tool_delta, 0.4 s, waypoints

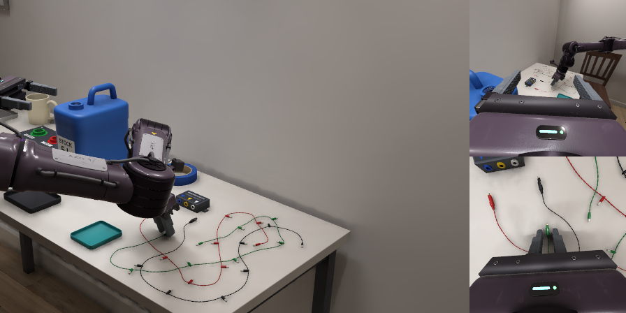R -140 771 1375, 24 94 25, 73 0 -69, 20. L -468 496 1525, 96 7 -26, -26 1 -96, 110. Camera 790, 1 38 92, 100 -4 0

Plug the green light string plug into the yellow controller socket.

R498500505 L500499500
